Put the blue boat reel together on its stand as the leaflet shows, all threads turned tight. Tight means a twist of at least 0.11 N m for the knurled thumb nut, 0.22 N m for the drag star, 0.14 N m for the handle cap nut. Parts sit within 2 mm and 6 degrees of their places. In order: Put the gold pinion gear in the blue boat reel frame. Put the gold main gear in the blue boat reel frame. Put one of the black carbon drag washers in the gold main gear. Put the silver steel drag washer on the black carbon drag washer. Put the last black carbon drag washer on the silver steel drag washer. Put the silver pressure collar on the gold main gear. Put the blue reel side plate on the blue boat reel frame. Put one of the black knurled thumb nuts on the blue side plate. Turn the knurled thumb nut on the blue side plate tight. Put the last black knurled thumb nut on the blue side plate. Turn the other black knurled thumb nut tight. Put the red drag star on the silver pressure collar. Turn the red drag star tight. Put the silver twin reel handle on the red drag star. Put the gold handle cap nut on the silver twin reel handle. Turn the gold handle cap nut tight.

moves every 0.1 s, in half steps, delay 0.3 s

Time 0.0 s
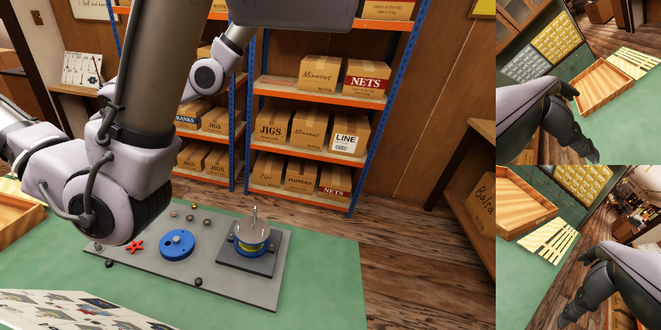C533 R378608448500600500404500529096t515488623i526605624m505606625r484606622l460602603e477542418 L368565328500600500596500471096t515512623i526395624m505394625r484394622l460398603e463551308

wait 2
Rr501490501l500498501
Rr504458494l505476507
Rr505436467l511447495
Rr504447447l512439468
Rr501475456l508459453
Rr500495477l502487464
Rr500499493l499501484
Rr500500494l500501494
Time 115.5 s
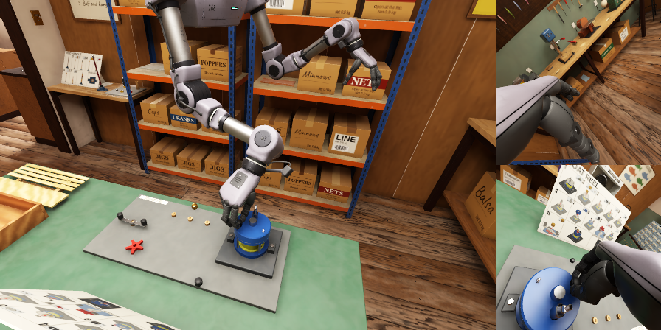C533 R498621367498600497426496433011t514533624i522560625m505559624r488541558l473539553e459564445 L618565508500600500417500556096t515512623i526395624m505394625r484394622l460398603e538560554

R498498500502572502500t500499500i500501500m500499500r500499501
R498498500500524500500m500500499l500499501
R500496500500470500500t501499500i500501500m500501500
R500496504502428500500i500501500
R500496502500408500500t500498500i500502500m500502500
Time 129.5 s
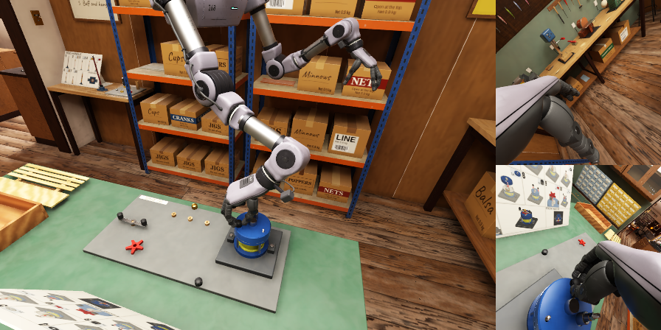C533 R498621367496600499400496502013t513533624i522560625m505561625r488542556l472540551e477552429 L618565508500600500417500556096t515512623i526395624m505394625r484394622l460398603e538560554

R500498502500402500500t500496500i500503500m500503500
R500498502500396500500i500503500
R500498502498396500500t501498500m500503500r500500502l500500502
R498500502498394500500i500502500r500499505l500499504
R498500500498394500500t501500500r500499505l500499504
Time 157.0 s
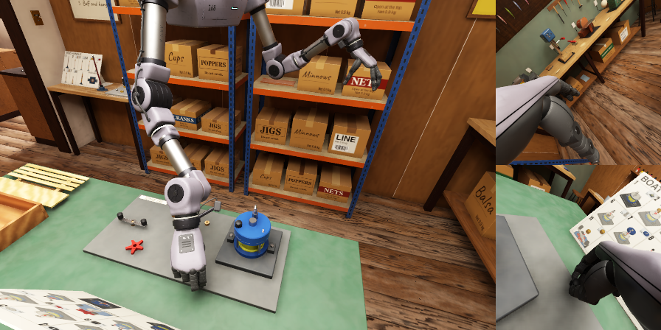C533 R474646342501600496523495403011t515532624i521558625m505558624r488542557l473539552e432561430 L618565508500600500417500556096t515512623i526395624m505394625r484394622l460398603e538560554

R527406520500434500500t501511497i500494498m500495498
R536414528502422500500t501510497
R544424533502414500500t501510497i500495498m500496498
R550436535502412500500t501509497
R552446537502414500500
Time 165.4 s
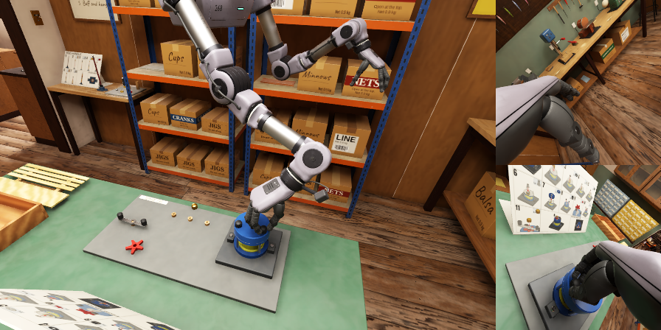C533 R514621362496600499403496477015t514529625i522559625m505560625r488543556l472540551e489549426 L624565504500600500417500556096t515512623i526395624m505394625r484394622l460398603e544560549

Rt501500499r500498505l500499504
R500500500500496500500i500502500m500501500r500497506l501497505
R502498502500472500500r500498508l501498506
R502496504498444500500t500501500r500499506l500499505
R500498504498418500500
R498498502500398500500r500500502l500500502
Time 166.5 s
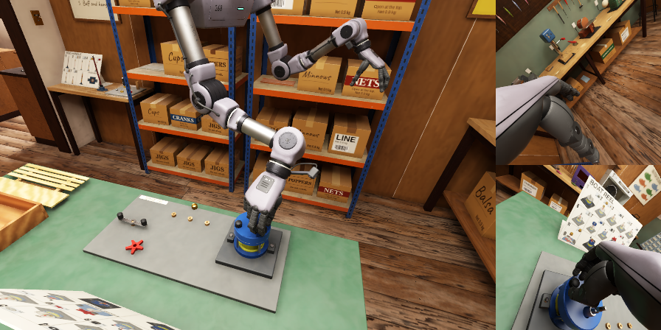C533 R515620363497600497440496420022t515528624i522565625m505565625r489540565l473538559e469563441 L624565504500600500417500556096t515512623i526395624m505394625r484394622l460398603e544560549

R500498498498388498500
R498498500498394498500
R498498500500400498500
R500498498502400498500
R500498496502402498500
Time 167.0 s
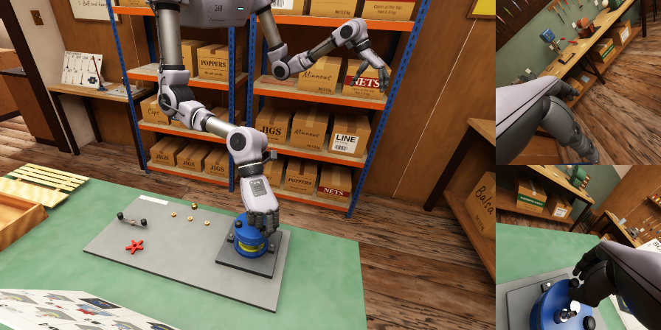C533 R514620363501600496549496413022t515528624i522565625m505565625r489540566l473538560e443566442 L624565504500600500417500556096t515512623i526395624m505394625r484394622l460398603e544560550

R500498496502402498500
R500498498504400498500
R500500496504392500500
R500502496502392500500t500501500
R502500498504406498500t500504500i500496500m500496500
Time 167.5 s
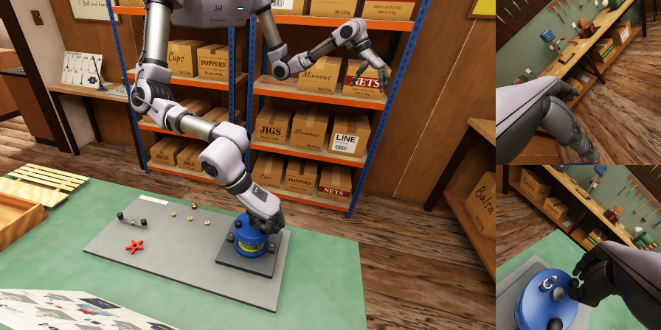C533 R514620363503600498599497487022t515528624i522565625m505566625r489540566l473538560e434559423 L624565504500600500417500556096t515512623i526395624m505394625r484394622l460398603e544560549

R502500500504428498500
R500500502502460500500t500504500
R500500502502486502500t500499500i500496500m500496500
Ri500496500m500496500
Rt501506498i500498499m500499499l500500499
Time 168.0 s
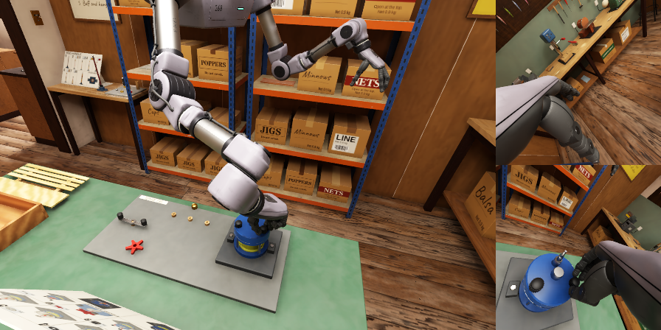C533 R514621362504600502573496568017t515531624i522563625m505563625r489540566l473538560e455550406 L624565504500600500417500556096t515512623i526395624m505394625r484394622l460398603e544560549

R500500500500506500500t501511497i500498499m500499499r500500497l500500497
R500500498500528500500t501509498i500500499m500500499
R500500500500556500500i500498500m500499500r500500497
R500500502500584500500t501508498i500496499m500497499r500500497l500500498
R502500502500600500500t501509498i500494499m500496499l500500498
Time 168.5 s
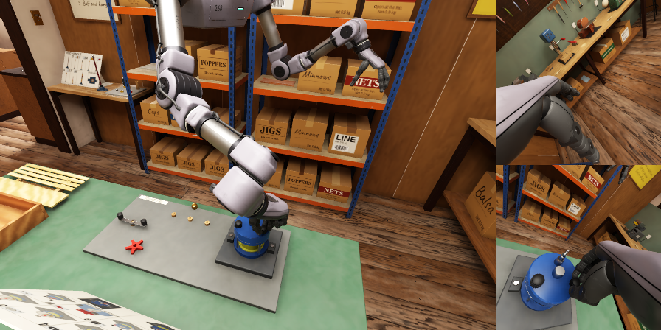C533 R514621363503600503569496572014t515531624i522560625m505559624r489540566l473538559e458549406 L624565504500600500417500556096t515512623i526395624m505394625r484394622l460398603e544560549

R502498502498606498500t501511497i499493498m500495498r500500497l500500498
R502498502498602496500t501513496r500501497l500500498
R504500500498598498500t502515495i499493497m500495497l500501498
R504500500498596500500m500494497r500501497l500501498
R504498500496598500500t503515495r500501498l500501498
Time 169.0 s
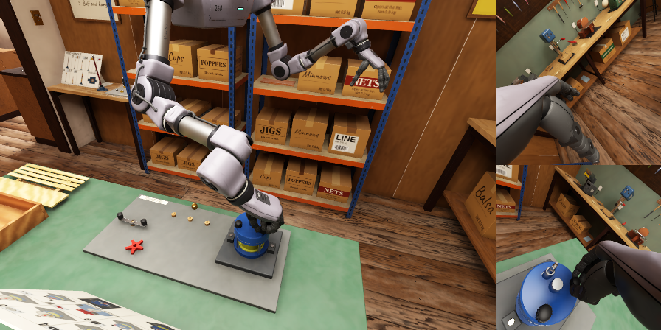C533 R514621363503600500600497502012t515533624i522560625m505559624r489540561l473538555e436557418 L624565504500600500417500556096t515512623i526395624m505394625r484394622l460398603e544560550

R504498500496600500500m500495498l500501498
R504498498498604500500
R504498498498606502500i499492498r500501499l500501499
R504498498498610502500
R504498498498614502500
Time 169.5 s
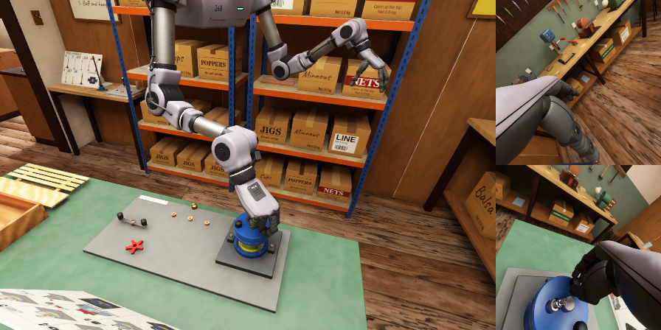C533 R514621363503600498561496421011t514534624i522560625m505559624r488542557l473539552e440566440 L624565504500600500417500556096t515512623i526395624m505394625r484394622l460398603e544560549

R504498496498612504500
R502498496498610504500
R502498496500612502500
R502498496500610502500t503511497i500495498m500496498
R500496498502592504500t501504499i500498499m500498499
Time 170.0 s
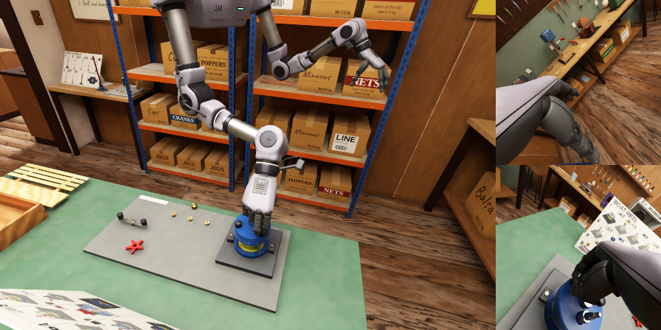C533 R514621363500600497473497404011t514534624i522560625m505559624r488543556l472540551e464564443 L624565504500600500417500556096t515512623i526395624m505394625r484394622l460398603e544560549

R500496498502568504500t501500500i500501500m500501500
R500494498502514502500t500499500
R500494500502458502500t500499500i500501500m500501500
R498496502500418502500t500499500i500501500
R500496502500398500500t500498500i500503500m500502500
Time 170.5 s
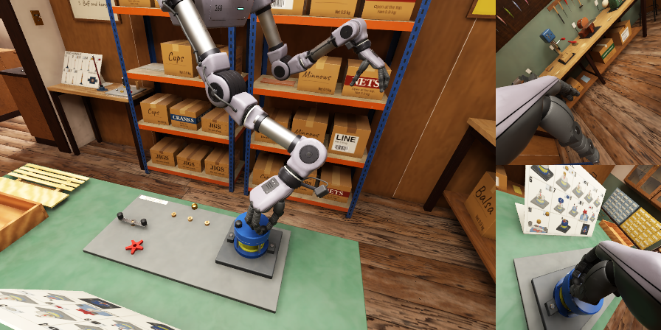C533 R515621362496600498405496470013t514533624i522561625m505560624r488543556l472540551e487551428 L624565504500600500417500556096t515512623i526395624m505394625r484394622l460398603e544560549

R498496502500388500500t500498500
R498498502500386500500i500503500r500500501l500500501
R498500502500386500500t501499500m500502500r500499505l500499504
R498500500498388500500t501499500r500497506
R498500500498388500500r500497507l500499505
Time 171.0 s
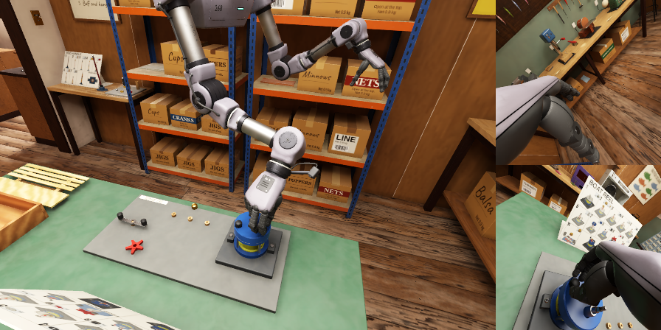C533 R515620362498600497448496414018t514530624i522563625m505563624r488543556l472540551e469563441 L624565504500600500417500556096t515512623i526395624m505394625r484394622l460398603e544560549

R498500500500390498500m500501501r500499505l500499504
R498500498500394498500t500499500r500500504l500499504
R498498498500398498500
R500498498502402498500
R500500498502402500500
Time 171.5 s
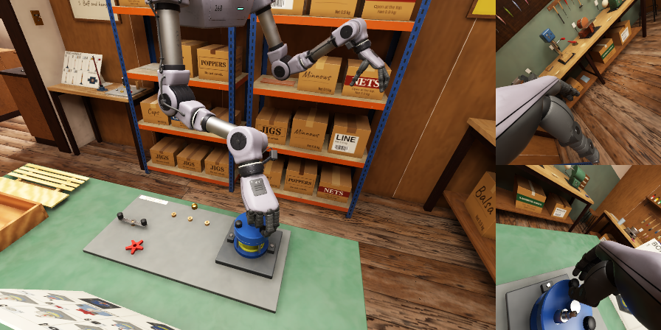C533 R514620363501600496539496408021t515529624i522565625m505565624r489540563l473539556e443566442 L624565504500600500417500556096t515512623i526395624m505394625r484394622l460398603e544560550

R498500498502404500500
R498500498504398500500
R500502496504394500500
R502502496504394498500t500501500i500499500m500498500
R502502498504406498500t500504500i500496500m500495500
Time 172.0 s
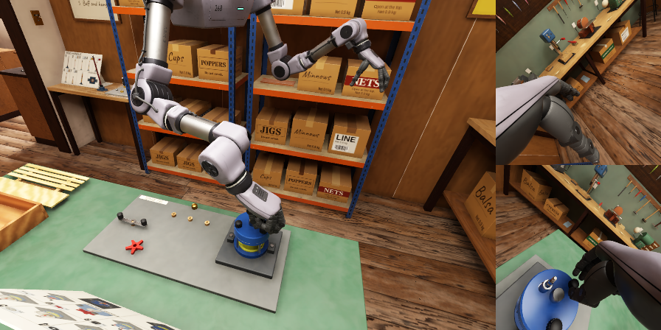C533 R514620363503600498599496487022t515528624i522565625m505565625r489540566l473538559e434559423 L624565504500600500417500556096t515512623i526395624m505394625r484394622l460398603e544560549

R500500500502426500500m500495500
R500500502502458500500t500504500i500496500m500495500
R500500502t500504500i500496500
R500500502502498502500t501505499i500498499m500498499
Rt501511496i500495498m500496497r500500497l500500498
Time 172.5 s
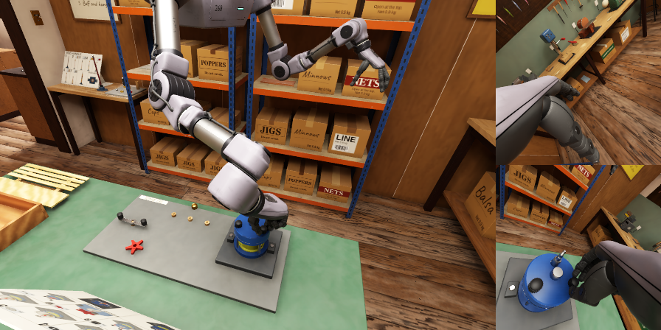C533 R514621362504600502574496567016t515531624i522562625m505561625r489540566l473538559e455550407 L624565503500600500417500556096t515512623i526395624m505394625r484394622l460398603e544560549

R500500500502504500500t502516494i499493497m500493496
R500502500500528500500m500494497r500500497l500500497
R500500502500556500500t502516495i499492498m500494498r500500497
R500500504500584500500l500500498
R502502504500602500500r500500497l500500498
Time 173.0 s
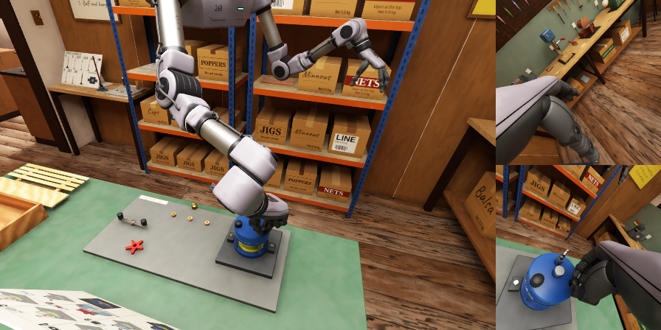C533 R514621362503600503570495572012t514533624i522561625m505558624r489540563l473538558e458549405 L624565504500600500417500556096t515512623i526395624m505394625r484394622l460398603e544560549

R502500504500606498500t503515495r500501497l500500498
R502500504498602498500
R502500504498600498500t504515495r500501497l500501498
R504500504498596498500
R504500502498598498500
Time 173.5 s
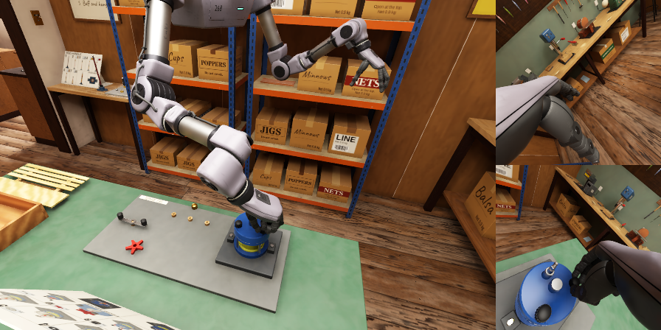C533 R514621362503600501599497512010t513533624i522560625m505557624r489540560l473538555e436557418 L624565504500600500417500556096t515512623i526395624m505394625r484394622l460398603e544560550

R504500502498598500500m500495498r500501499l500501498
R504500502498602500500
R506500502498608502500
R506500500498612502500
R506500500498612502500
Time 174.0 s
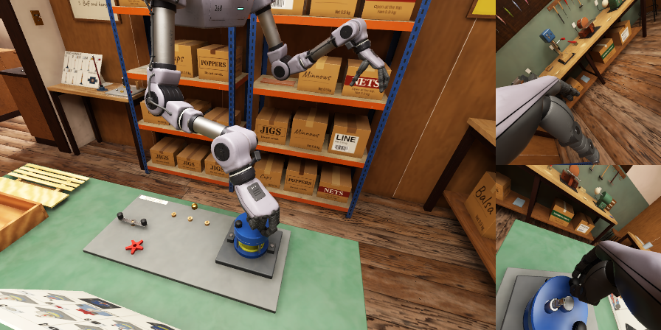C533 R514621363503600498562497421011t514533624i522561625m505557624r488541556l473539552e440565439 L624565504500600500417500556096t515512623i526395624m505394625r484394622l460398603e544560549

R506500498498614502500
R504500498498612502500i499491497r500501500l500501500
R504498498500612502500
R504498498500610502500t503511497i499493498m500497499
R502498498500596502500t501504499i500498499m500499499r500499500l500499500
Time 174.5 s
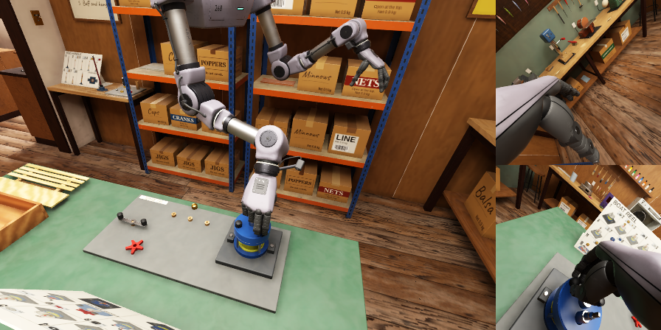C533 R514621363500600496474496404010t514534623i522561625m505557625r488542556l472540551e464564444 L624565504500600500417500556096t515512623i526395624m505394625r484394622l460398603e544560549

R502498498502568502500t500499500i500501500m500501500r500499500
R502496498502514502500
R502494498500458502500t500499500i500501500
R500496500500420500500t500499500m500500499
R500494500500398500500t500497500i500503500m500502500
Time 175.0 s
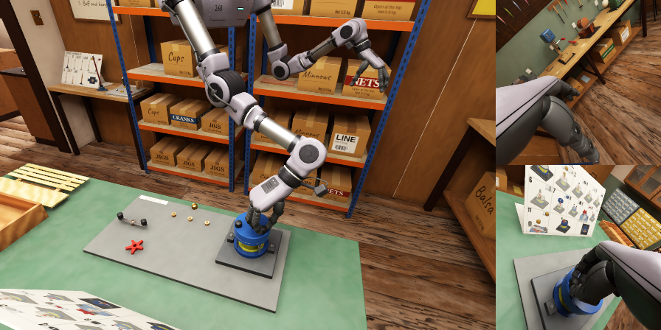C533 R514621363496600498405496470012t513533624i522562625m505558625r488542556l472540551e487551429 L624565504500600500417500556096t515512623i526395624m505394625r484394622l460398603e544560549

R500496500500392500500m500502499
R500498502500388500500t500498500i500502500m500502500
R498500502500390500500t501500500m500502500r500499502l500500501
R496500500498390500500m500503501r500499505l500499504
R498500500500390498500t501499501r500499505l501498505
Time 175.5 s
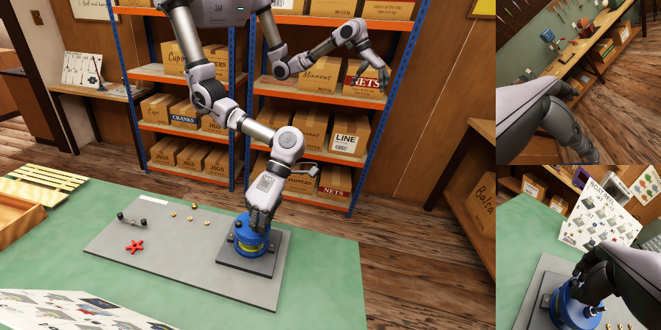C533 R515620363498600497450496414018t513530624i522565626m505561625r488542556l472539551e469563442 L624565504500600500417500556096t515512623i526395624m505394625r484394622l460398603e544560549

R498500500500390498500r500499506l500498505
R498500498500394498500m500501500r500499505l500499504
R498502498502400498500t501500500m500501500r500499504l500500503
R500500498502402498500
R498500498504404498500r500500501
